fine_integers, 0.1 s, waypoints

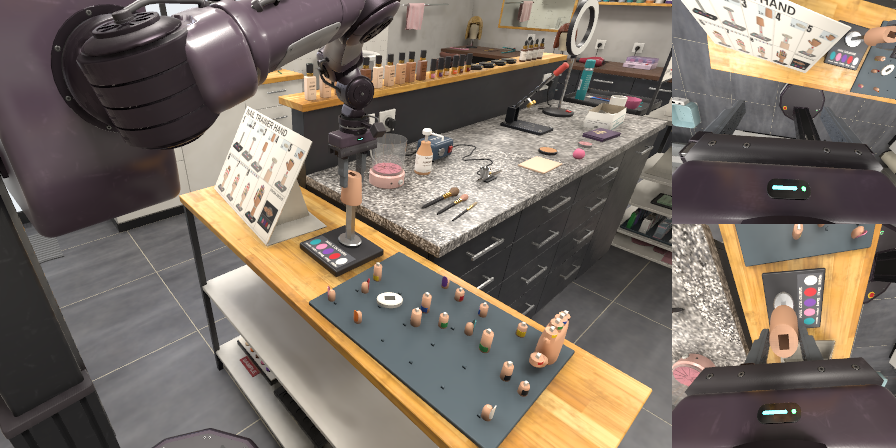R 575 -27 1043, 0 0 -100, -99 11 0, 40. L 443 245 1278, 0 0 -100, 0 -100 0, 110. Base. Camera -84 -621 1437, 62 60 -51, 70 -71 1
57504,-2661,104275,-20897,23450,68,4012,44264,24456,127798,-31415,4,27,11000,0,0,0

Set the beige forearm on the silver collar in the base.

57451,-2541,99223,-20796,23556,78,3061,44261,24564,127774,-31414,-4,16,11000,32,34,1
